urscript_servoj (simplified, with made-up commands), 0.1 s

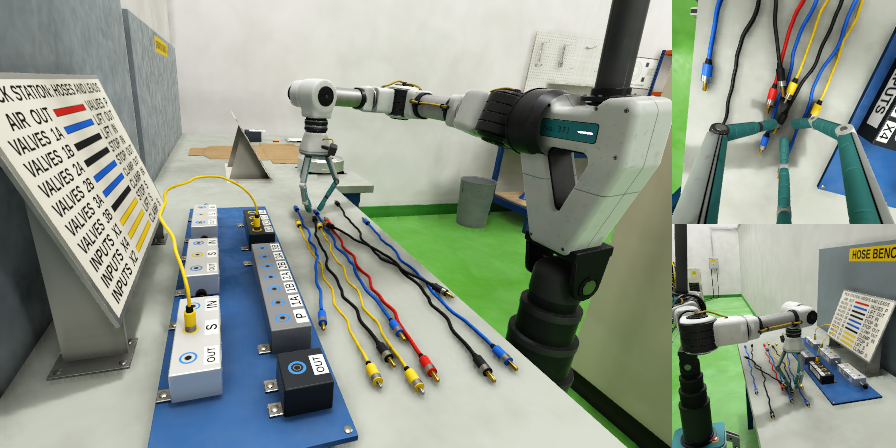R joints 113 83 -105 105 -88 91 -146, 447 -420 42, 0 0 -100, 98 -21 0, 24, tips 0 -18 199, 16 9 199, -16 9 199. Torso joints 274. Base. Camera 682 523 354, -29 -89 -35, -96 29 6
servoj([1.9760, 1.4450, -1.8373, 1.8395, -1.5330, 1.5941, -2.5419])
rq_move(220)
set_thumb([0.000, -0.018, 0.199])
set_index([0.016, 0.009, 0.199])
set_middle([-0.016, 0.009, 0.199])
set_torso([0.274])
set_base([0.000, 0.000, 0.0000])

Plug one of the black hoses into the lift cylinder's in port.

servoj([1.9735, 1.4463, -1.8385, 1.8418, -1.5339, 1.5920, -2.5451])
set_index([0.017, 0.010, 0.199])
set_middle([-0.017, 0.010, 0.199])
set_base([0.000, 0.000, 0.0003])
